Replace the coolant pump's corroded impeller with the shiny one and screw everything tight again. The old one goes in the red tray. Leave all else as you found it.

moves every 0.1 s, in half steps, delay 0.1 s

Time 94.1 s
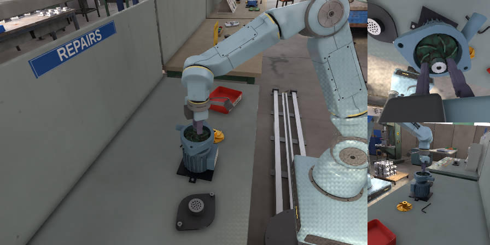C537 R508618393500600500480500598031e583535400

R485500503499606498500
R488500503501608497500
R489500505502608499500
R490500510500608500500
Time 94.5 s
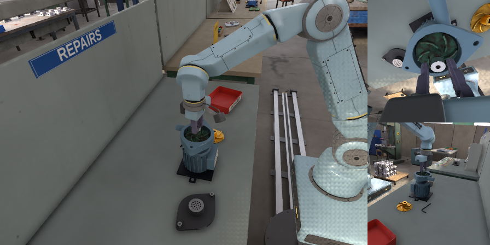C537 R504618394500600500566499575031e579536394

R492500513500610500500
R493500514499608498500e494502492
R497500514499608498500e496502493
R501500516499610498500
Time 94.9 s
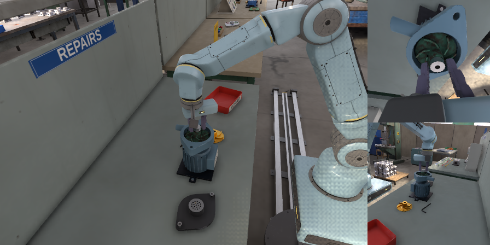C537 R503617397500600500600500502031e578536392

R505500514500610500500
R506500513500610500500
R508498512500610500500
R510500510500608500500
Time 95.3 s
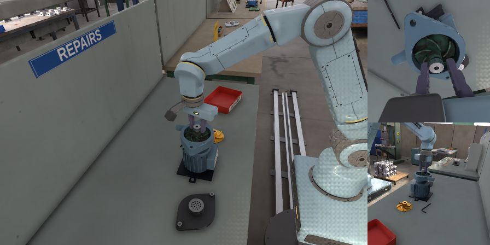C537 R504617399500600500576500434031e578536388

R513500505500606500500
R513500501499604498500
R511500498499590498486
R508500497500552500500
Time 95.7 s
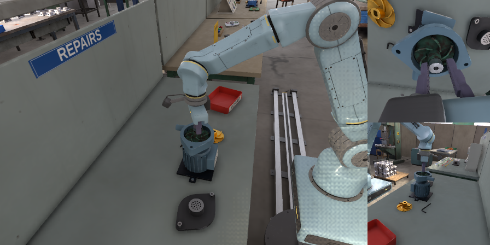C537 R507617400500600499499499400030e579534383

R502498496500504500500
R495498496500448500500e501500516
R492498496500408500500
R491500494500392500493
